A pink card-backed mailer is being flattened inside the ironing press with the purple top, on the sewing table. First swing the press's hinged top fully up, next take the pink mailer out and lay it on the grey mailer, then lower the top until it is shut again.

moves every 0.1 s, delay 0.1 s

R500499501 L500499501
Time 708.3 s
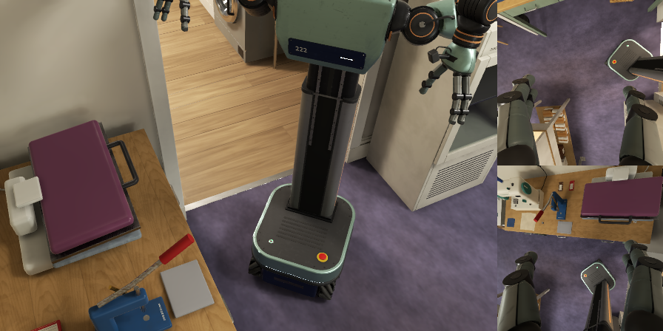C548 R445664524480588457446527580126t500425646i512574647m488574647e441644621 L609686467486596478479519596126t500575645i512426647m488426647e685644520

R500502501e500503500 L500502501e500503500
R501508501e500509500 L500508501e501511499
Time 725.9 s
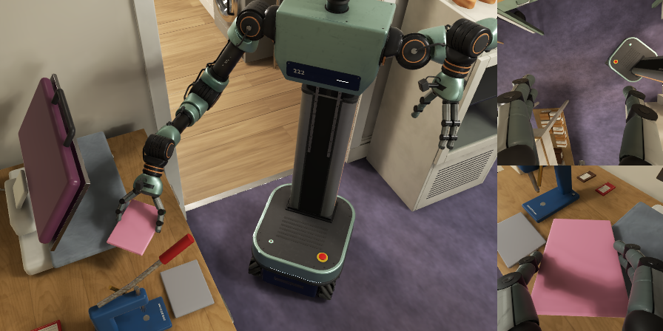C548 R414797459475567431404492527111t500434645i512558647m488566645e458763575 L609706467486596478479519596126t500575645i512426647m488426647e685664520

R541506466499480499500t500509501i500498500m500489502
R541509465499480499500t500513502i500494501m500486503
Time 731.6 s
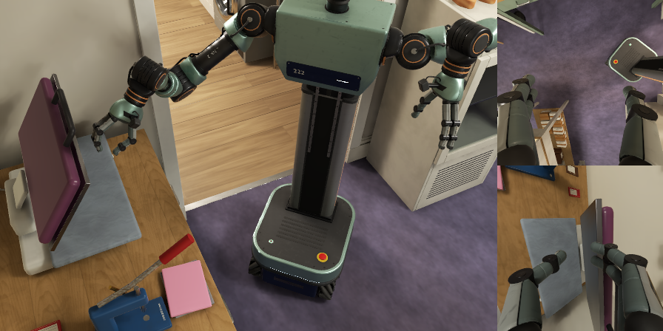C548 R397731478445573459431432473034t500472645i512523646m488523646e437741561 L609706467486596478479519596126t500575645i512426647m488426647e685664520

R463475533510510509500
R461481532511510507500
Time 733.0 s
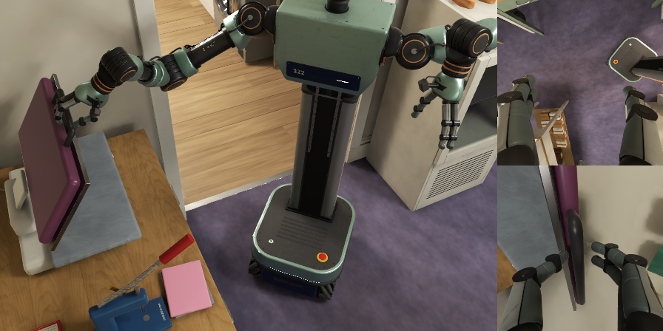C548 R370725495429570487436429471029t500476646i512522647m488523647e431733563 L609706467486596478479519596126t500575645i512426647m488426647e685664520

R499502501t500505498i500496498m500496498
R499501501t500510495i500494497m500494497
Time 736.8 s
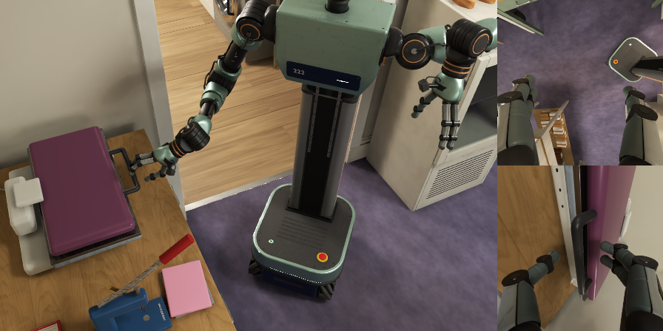C548 R407797511419557483448418476060t500461645i512537647m488539646e472767598 L609706467486597478479519596126t500575645i512426647m488426647e684664520

R531462508
R527463507
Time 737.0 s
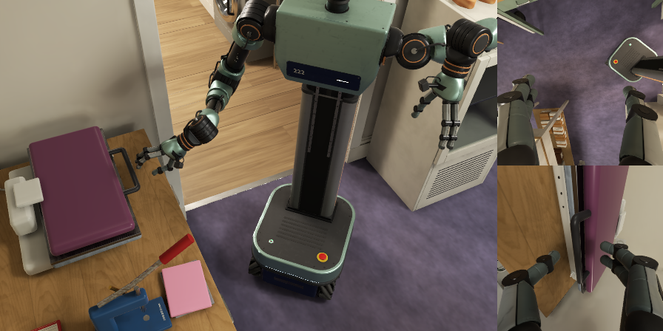C548 R414789512419557482448418476060t500461645i512538647m488539646e476768600 L609706467486596478479519596126t500575645i512426647m488426647e685664520

R520470505
R515477504
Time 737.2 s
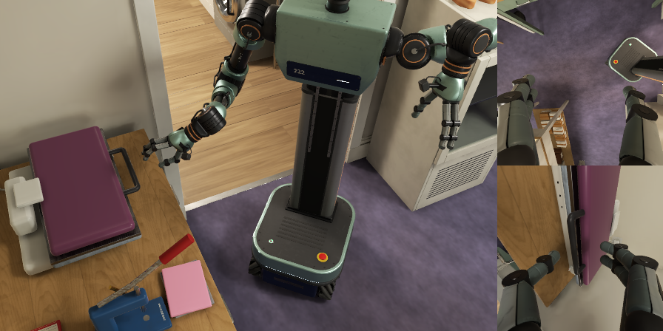C548 R420782513419557482448418476060t500461645i512538647m488539646e480769599 L609706467486596478479519596126t500575645i512426647m488426647e684664520

R507487503
hold
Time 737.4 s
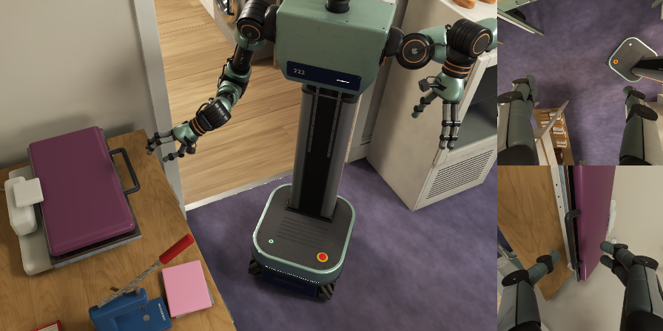C548 R424777514419557482448418476060t500461645i512538647m488539646e483771598 L609706467486596478479519596126t500575645i512426647m488426647e684664520

hold
hold
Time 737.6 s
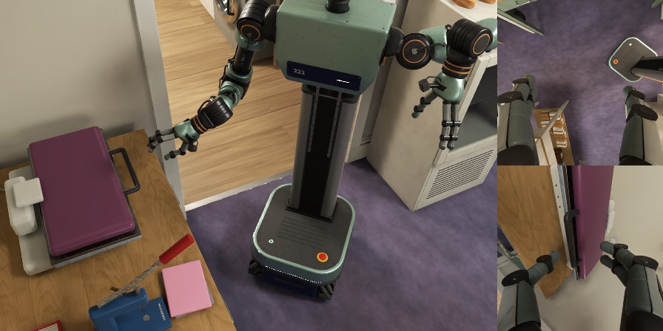C548 R424775514419557483448418476060t500461645i512538647m488539646e484771598 L609706467486596478479519596126t500575645i512426647m488426647e684664520

hold
hold
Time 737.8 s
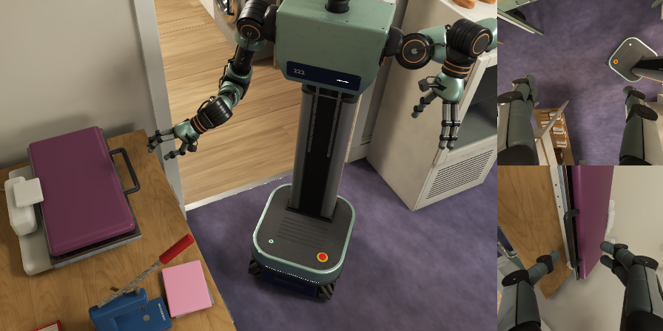C548 R424776514419557483448418476060t500461645i512538647m488539646e484771597 L609706467486596478479519596126t500575645i512426647m488426647e684664520

R501500501
hold
hold
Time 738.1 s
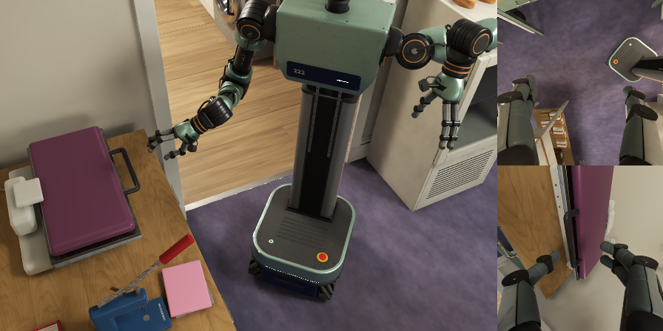C548 R424776514419556483448418476060t500461645i512538647m488539646e484771597 L609706467486596478479519596126t500575645i512426647m488426647e685664520

hold
hold
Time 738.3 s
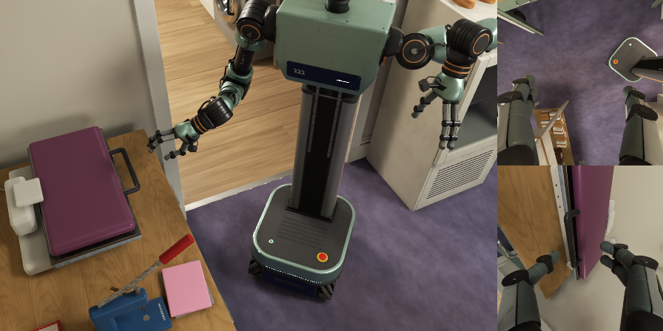C548 R425776514419556483448418476060t500461645i512538647m488539646e485771597 L609706467486596478479519596126t500575645i512426647m488426647e685664520

hold
hold
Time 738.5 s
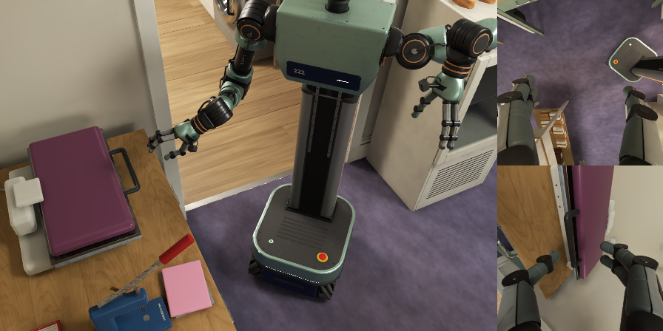C548 R424776514419556483448418476060t500461645i512538647m488539646e485771597 L609706467486596478479519596126t500575645i512426647m488426647e685664520

hold
hold
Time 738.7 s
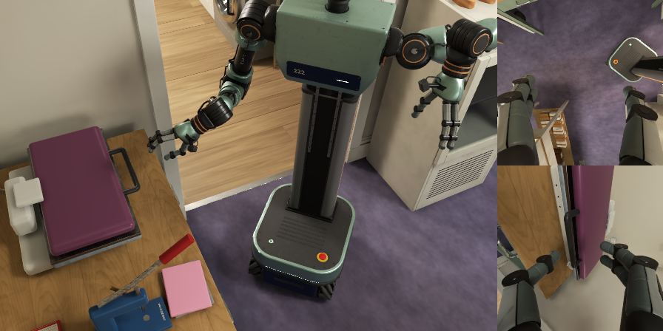C548 R424776514419557483448418476060t500461645i512538647m488539646e485771597 L609706467486596478479519596126t500575645i512426647m488426647e685664520

hold
hold
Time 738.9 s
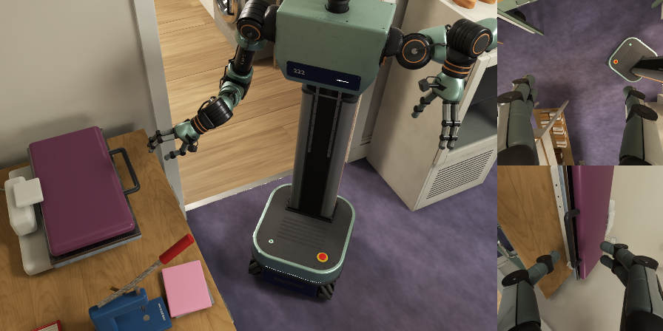C548 R425776514419557483448418476060t500461645i512538647m488539646e485771597 L609706467486596478479519596126t500575645i512426647m488426647e685664520

done
